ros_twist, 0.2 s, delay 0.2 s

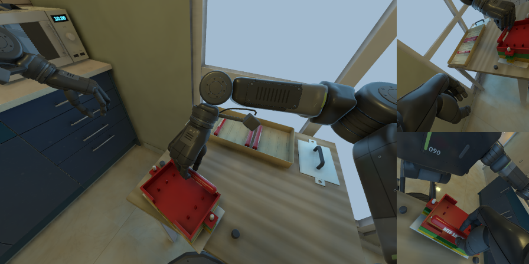R 362 0 926, 0 0 -100, -72 69 0, 6, tips 15 32 124, 15 61 125, 7 45 63, -10 43 56, -22 42 51. L 553 304 991, -1 0 -100, -36 93 0, 18, tips 15 -30 125, 21 -63 126, 4 -63 125, -13 -63 122, -28 -65 109. Base. Head -3 35. Camera 161 -3 1272, 71 -5 -70, -6 -100 1

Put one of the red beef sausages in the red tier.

right_twist: {linear: {x: 0.000, y: 0.000, z: 0.000}, angular: {x: 0.03, y: 0.00, z: 0.02}}
right_gripper: {position: 0.000}
right_thumb: {thumb_x: 0.000, thumb_y: 0.000, thumb_z: 0.000}
right_index: {index_x: 0.000, index_y: 0.000, index_z: 0.000}
right_middle: {middle_x: 0.000, middle_y: 0.000, middle_z: 0.000}
right_ring: {ring_x: 0.000, ring_y: 0.000, ring_z: 0.000}
right_little: {little_x: 0.000, little_y: 0.000, little_z: 0.000}
left_twist: {linear: {x: 0.000, y: -0.002, z: 0.000}, angular: {x: 0.00, y: 0.00, z: 0.00}}
left_gripper: {position: 0.017}
left_thumb: {thumb_x: 0.000, thumb_y: 0.000, thumb_z: 0.000}
left_index: {index_x: 0.000, index_y: 0.000, index_z: 0.000}
left_middle: {middle_x: 0.000, middle_y: 0.000, middle_z: 0.000}
left_ring: {ring_x: 0.000, ring_y: 0.000, ring_z: 0.000}
left_little: {little_x: 0.000, little_y: 0.000, little_z: 0.000}
cmd_vel: {linear: {x: 0.000, y: 0.000}, angular: {z: 0.00}}
head: {pan: 0.00, tilt: 0.00}
